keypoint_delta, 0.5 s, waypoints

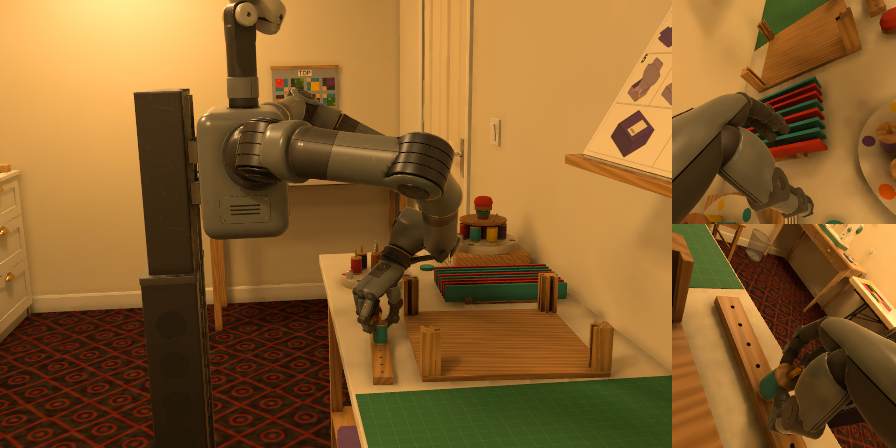R 73 515 1319, -2 100 -3, -80 -3 -60, 14, tips 17 25 108, 26 67 110, 6 45 64, -14 42 57. L 250 420 1817, 0 100 0, -45 0 89, 78, tips 17 1 124, 28 -92 126, 6 -94 125, -13 -41 66. Base. Camera 560, 0 22 98, 100 2 0

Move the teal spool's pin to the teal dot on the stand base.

R507481502489502496480496490t500497500i500503500m500499505r500499504 L500500500514500472486500527t500485500i499514500m500515500r500500499 B500500500
